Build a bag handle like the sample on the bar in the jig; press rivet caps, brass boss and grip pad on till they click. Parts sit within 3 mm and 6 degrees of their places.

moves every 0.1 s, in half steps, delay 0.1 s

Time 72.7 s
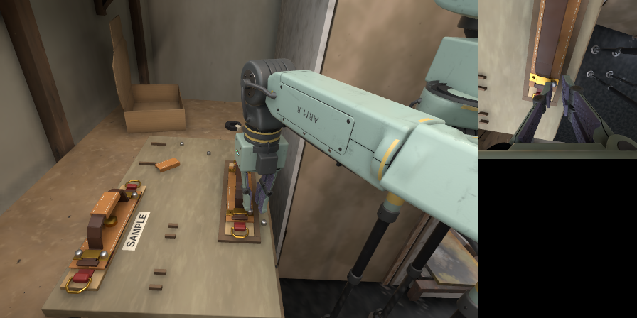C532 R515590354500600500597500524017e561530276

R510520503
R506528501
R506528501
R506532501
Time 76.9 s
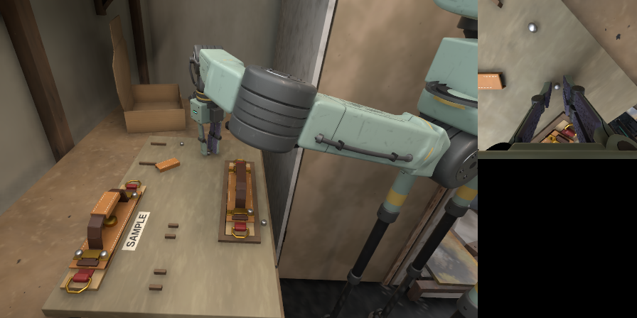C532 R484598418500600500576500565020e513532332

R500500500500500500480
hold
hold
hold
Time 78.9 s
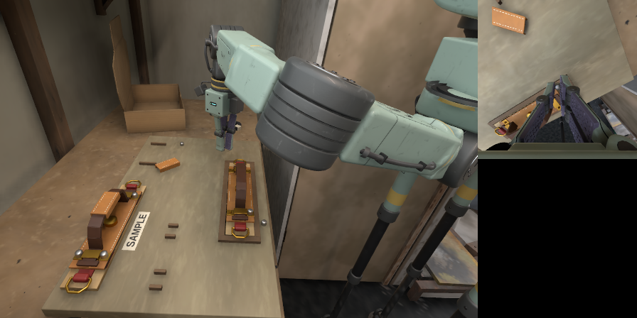C532 R496585400499600501553500585009e522526313

R523504469498478498500
R510508485498488498500
R504512496
R500514498500498500500
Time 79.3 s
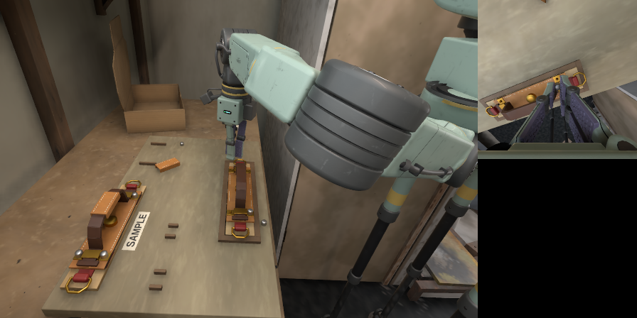C532 R502585392500600500538500592009e528524306

hold
hold
hold
hold
hold
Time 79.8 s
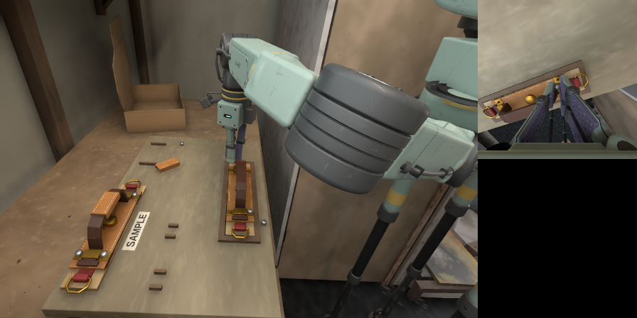C532 R502587392500600500537500593009e528525306

R500506500
R500512500
R500520500
R500526500
R500522500
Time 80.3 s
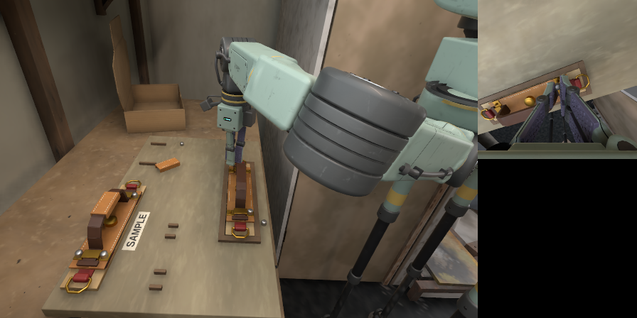C532 R502590392500600500537500593009e527526306

R500514500
R500506500
R502502500
hold
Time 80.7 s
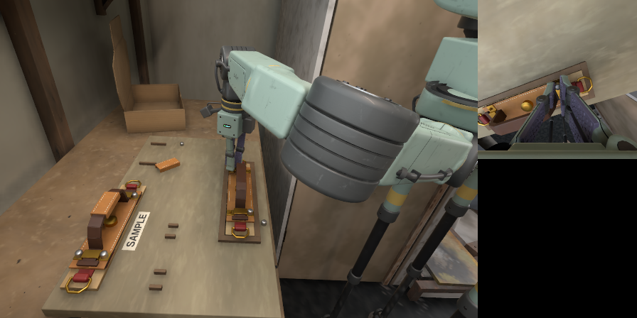C532 R502593392500600500537500593009e527527305

R500500500
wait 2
R500500500500500500510
R500500500500500500508
hold
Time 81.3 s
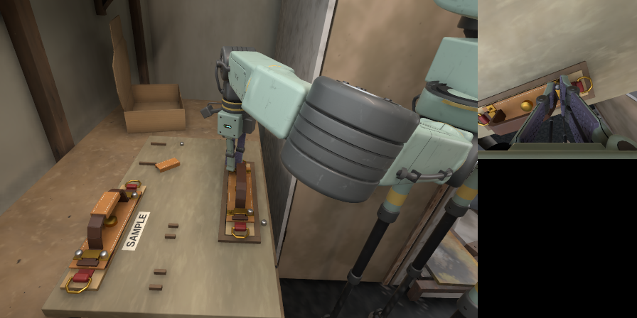C532 R502593392500600500537500593009e527527305

hold
R500496500
R500488500
R502486504
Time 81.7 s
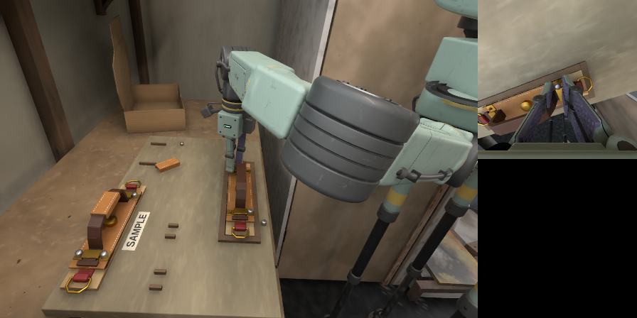C532 R502593392500600500537500593017e527527305

R504490514
R504496518
R506504517
R506514513
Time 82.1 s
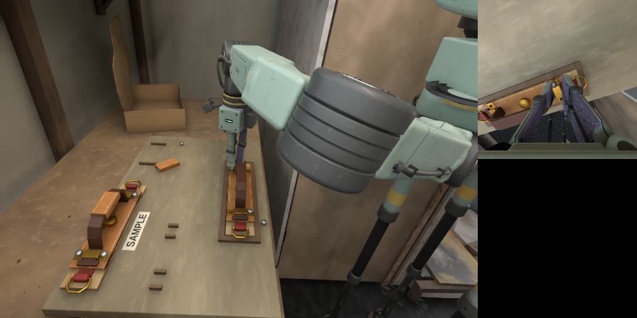C532 R503591394500600500537500593017e526526307

R503524508
R501526506
R503532506
R502534504
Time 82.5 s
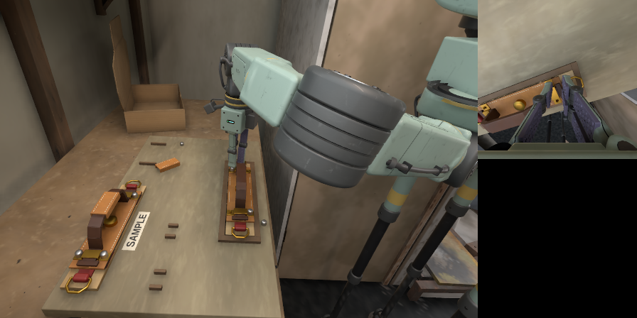C532 R503592396499600499537501593017e525526309

R502534504
hold
hold
R502528504
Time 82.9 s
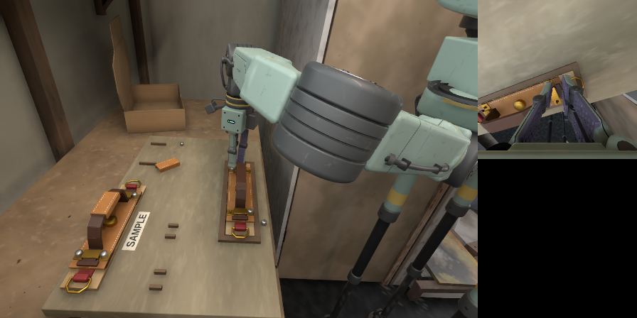C532 R503593396498600498537503593017e524526310

R502518504
R500500504506502495500
R499482506506504497503
R489472513504512500500
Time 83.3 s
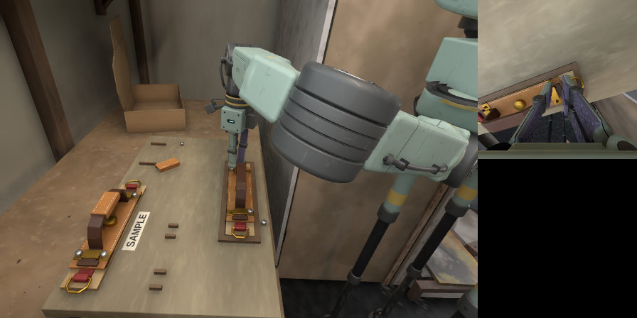C532 R503592397500600498538502593017e525526310

R476470519502520500500
R456484535502528498500
R439496549502530500500
R428500557500532500500
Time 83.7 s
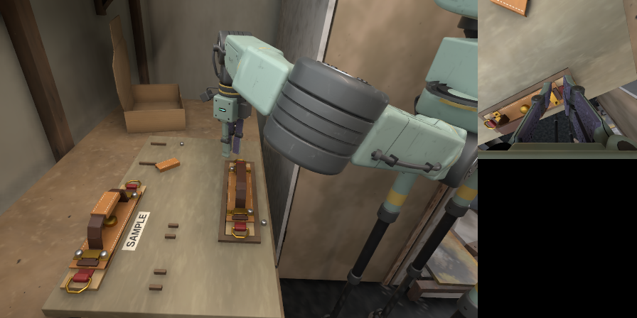C532 R498587401500600500550500586020e522526314

R424500561500532500500
R423500563500532502500
R421500563500532502500
R422500561500532502500
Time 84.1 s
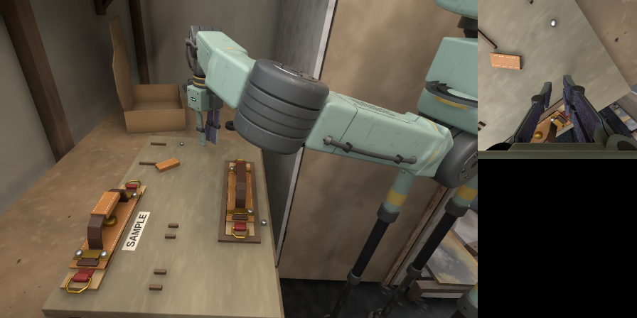C532 R482587414501600500570499572020e514530330

R426500559502532504500
R441502549502530504500
R454504537500530502500
R470512522500522502500
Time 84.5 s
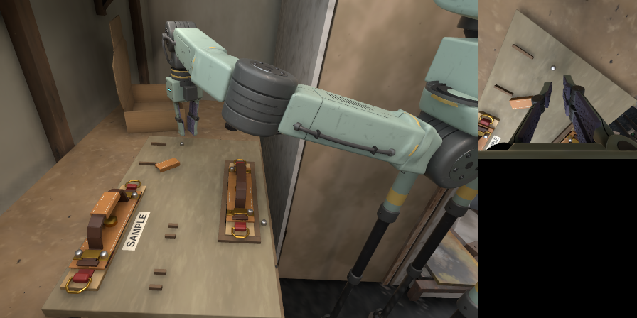C532 R466587427501600500585499553020e510533348

R485520512500512502500
R494522503
R498518500
R500510500
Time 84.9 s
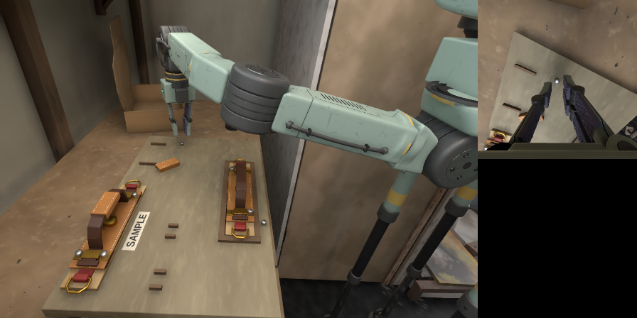C532 R462591430501600500590500543020e509536353

hold
hold
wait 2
R502504498
R502512498
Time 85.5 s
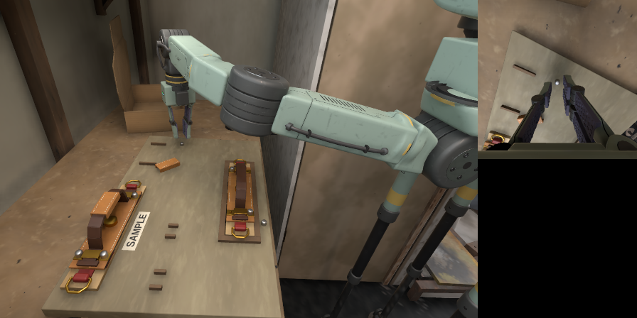C532 R462592430500600500590500544020e509537353

R500522500
R500530502
R500526502
R500516500
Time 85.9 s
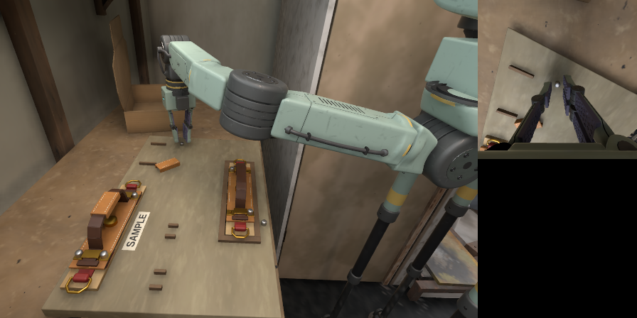C532 R462596430500600500590500544020e508538352

hold
hold
R500500500500500500480
hold
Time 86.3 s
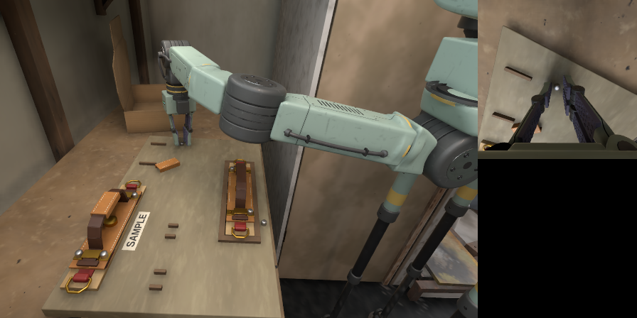C532 R462598430500600500590500544020e508539352

hold
hold
hold
hold
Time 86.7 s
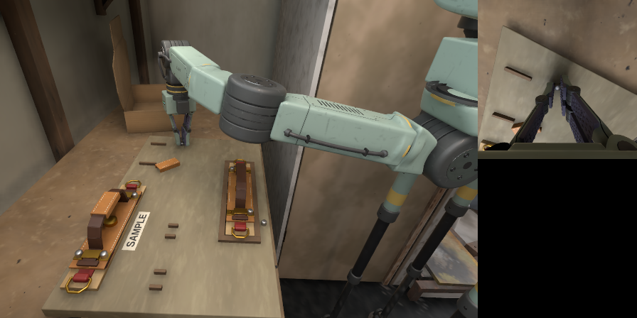C532 R462598430500600500590500544010e508539352

hold
hold
hold
hold
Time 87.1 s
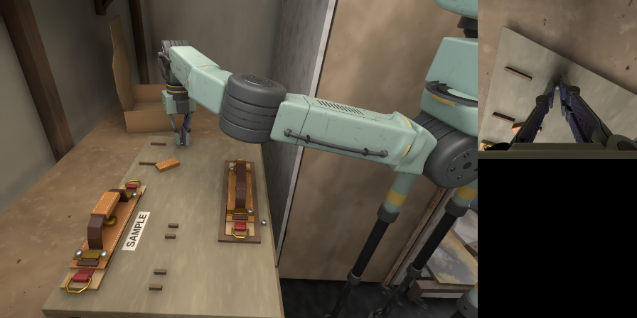C532 R462598430500600500590500544009e508539352

R500496500
R502488498500502500500
R509470493500508500500
R519454486500516500500
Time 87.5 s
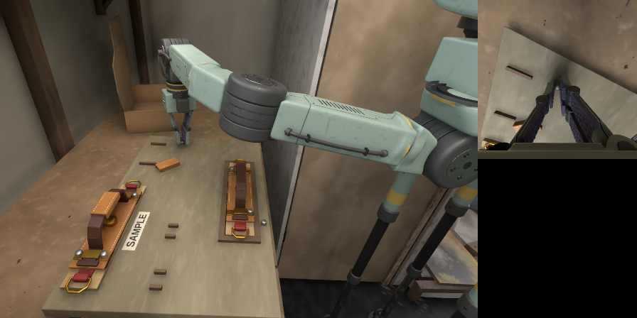C532 R463596430500600500591500542009e508539352

R537442472500524500500
R556438457500530500500
R570450448500532498500
R578466443500532498500
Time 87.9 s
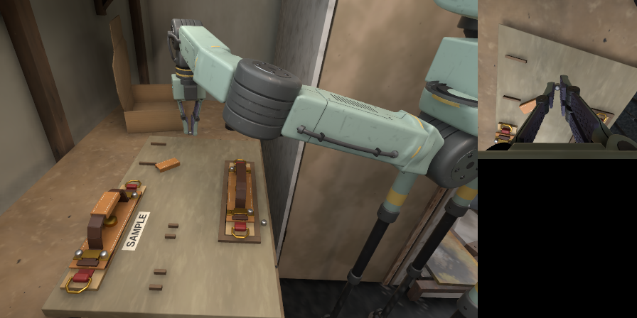C532 R472584422499600500597501524009e510532343

R580484439500532498500e521498419
R582496438500532498500
R582500438498532498500
R583500438498534496500
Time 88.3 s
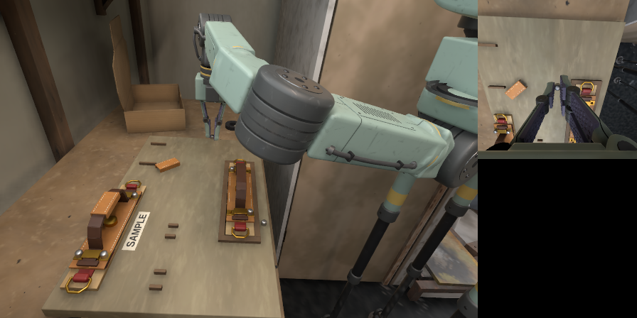C532 R490581409499600501600501500009e515530325

R580502441500532496500
R576502445500532498500
R563504453500532498500
R548508464498530498500
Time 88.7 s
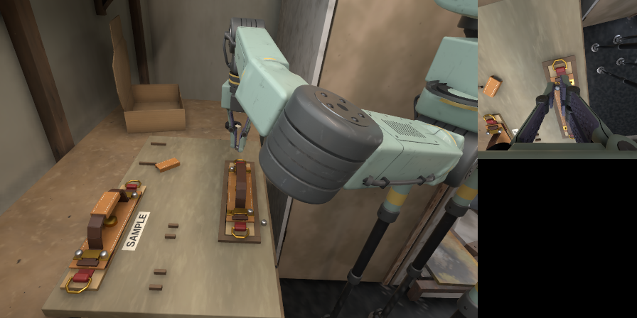C532 R507581397499600501597501475009e522532310

R530522478498520498500
R515532490500512498500
R504528498
R500518500
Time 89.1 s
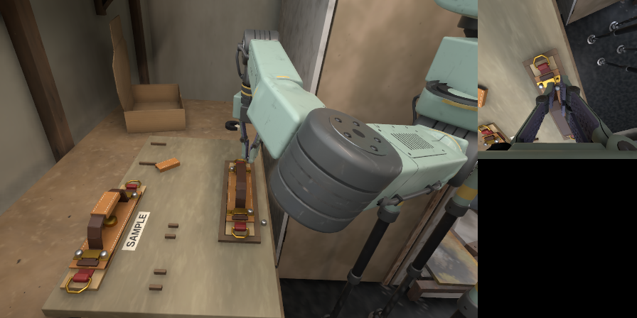C532 R512586393500600500593500462009e525535304

R500508500
hold
hold
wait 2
R502504500
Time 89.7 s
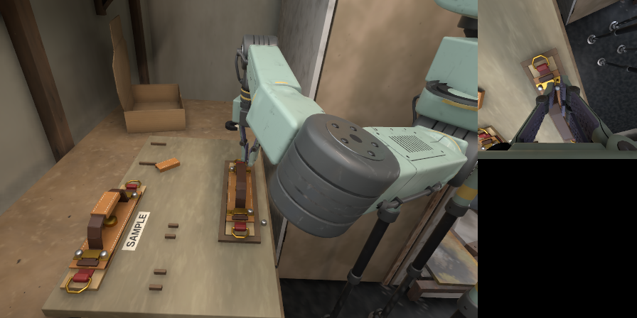C532 R512587393500600500593500462009e525537303

R502510500
R502520500
R500526500
R500522500
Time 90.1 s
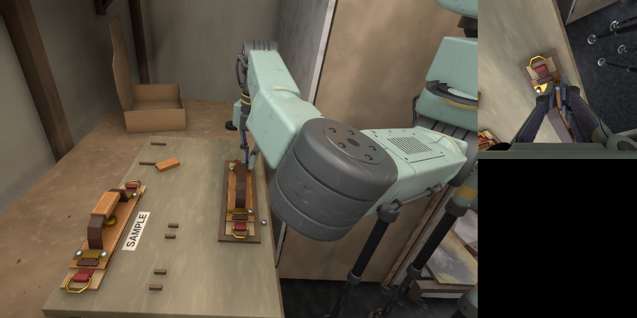C532 R513590392500600500593500462009e525538303

R500514502
R498506500
R498502500
hold
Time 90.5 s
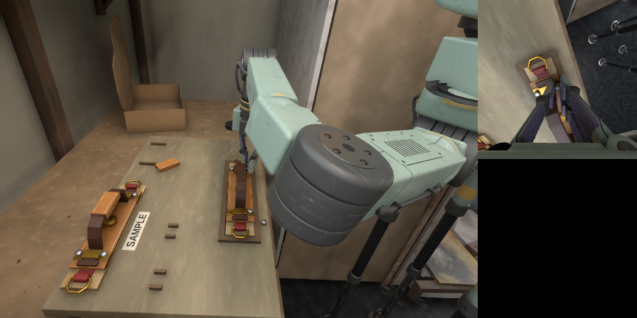C532 R512593392500600500593500462009e525539303

hold
R500500500500500500510
R500500500500500500508
hold
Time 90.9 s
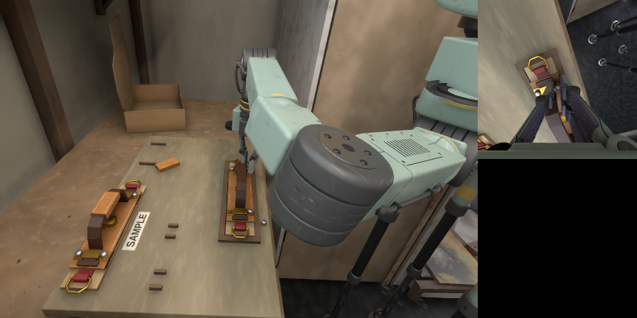C532 R512593393500600500593500462013e525539303

hold
hold
R500494500
R502486500
R508486497
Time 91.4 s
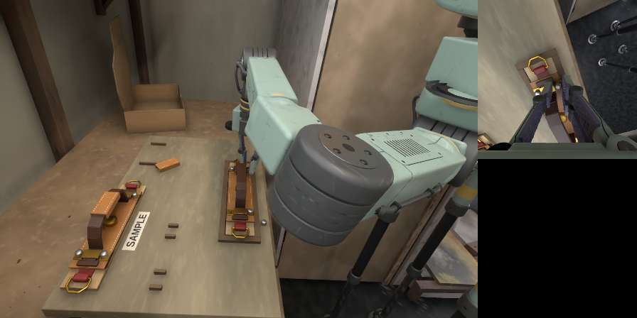C532 R512593393500600500593500462017e525539303

R515492492
R517500492
R515508494
R510520497
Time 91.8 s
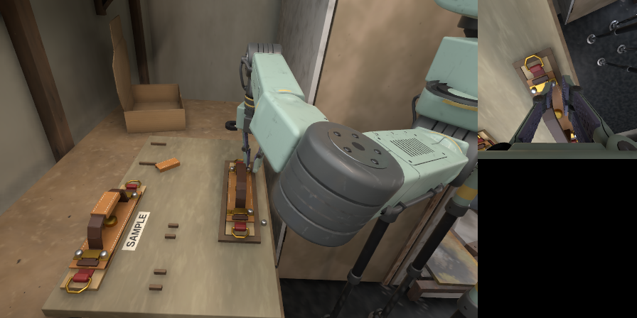C532 R515591391500600500593500462017e526538302

R506528497
R506530497
R506532497
R506534497
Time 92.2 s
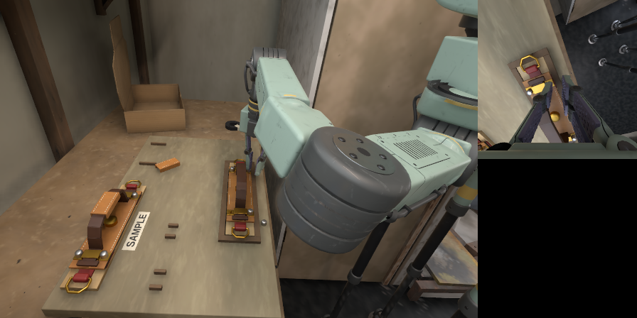C532 R516592391498600501593502463017e527539301

hold
hold
R506528499
R506520499
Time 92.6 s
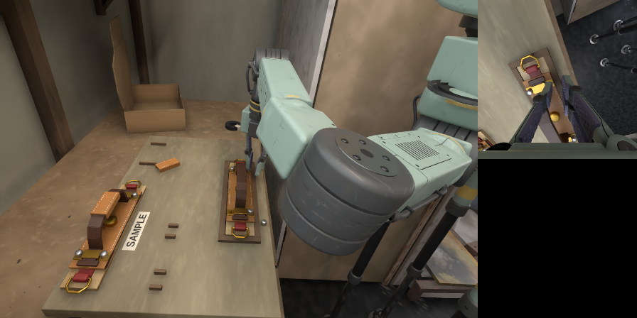C532 R516593391497600502593504463017e527539300

R506500497497502492500
R506474495497506492500
R504446483498514496500
R503432470500524498500
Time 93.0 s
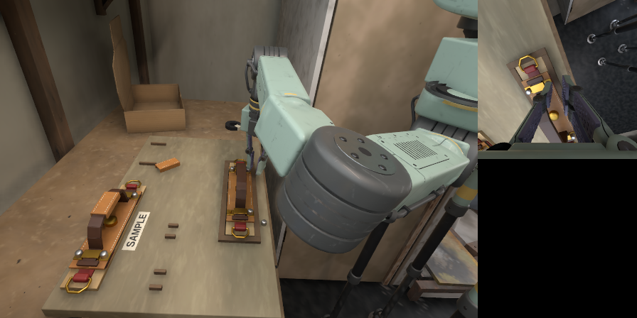C532 R517590390499600500592501461017e527538301

R504442447500532498500e544472459
R506458427500536498500e562476443
R508474413500536500500e581480432
R507492407500536500500e585498432
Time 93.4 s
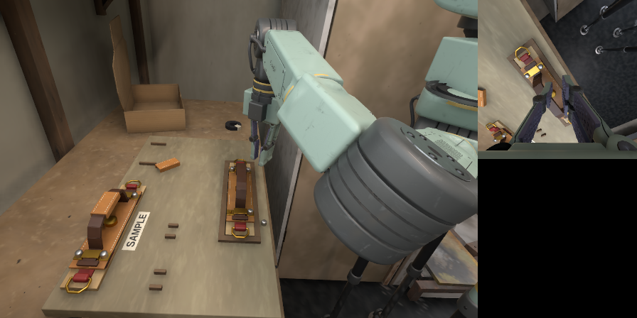C532 R518578379500600501581500441017e536533292

R509504404498536500500e591502435
R508516413498536500500e590500445
R506534427498536500500e580504457
R504550445500534500500e553528470
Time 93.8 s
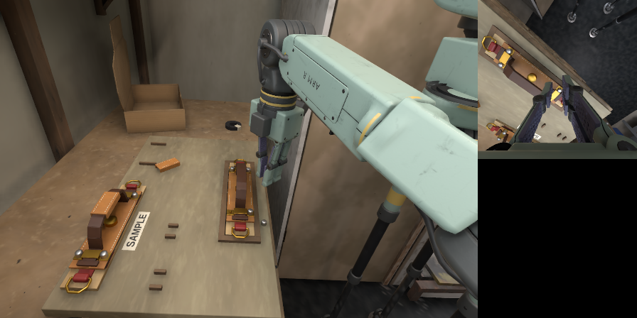C532 R520578359500600500562501421017e557533277

R504558465498526498500
R500552486498514500500
R500536496500506500500
R500520498
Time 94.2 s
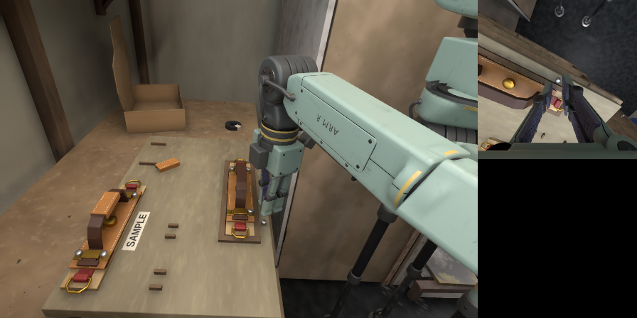C532 R521590351500600500546500411017e564540272

hold
hold
hold
hold
hold
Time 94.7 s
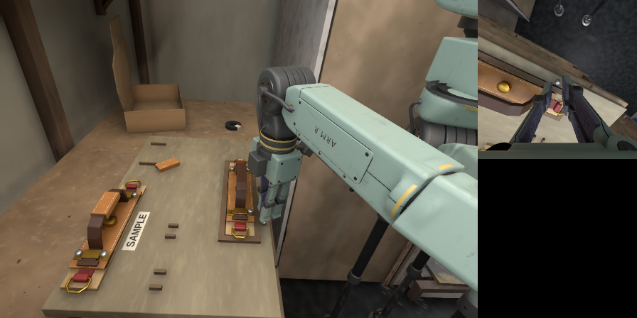C532 R521592351500600500545500411017e564541272

R500506500
R502512500
R502520500
R500526500
R500520500
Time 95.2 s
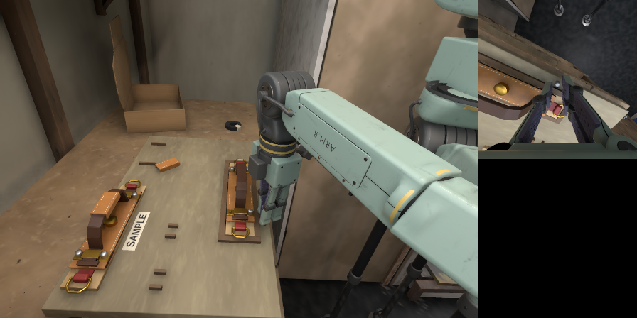C532 R521594351500600500545500411017e564543272

R502510498
R505502491
R508502485
R508502483
